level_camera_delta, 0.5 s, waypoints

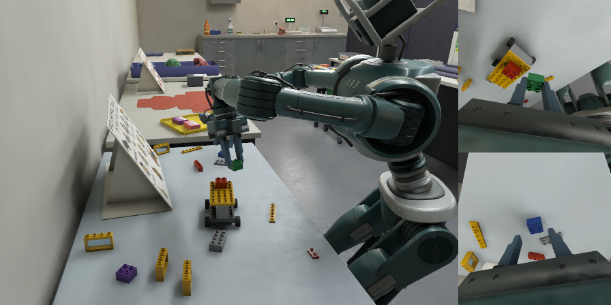R -22 482 1357, -16 94 -31, 90 0 -45, 54. L 15 397 975, 19 94 -28, 82 1 57, 30. Base. Camera 533, 0 36 93, 100 0 0

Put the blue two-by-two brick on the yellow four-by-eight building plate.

R500501500500500500500 L468509415499562500471 B500500500
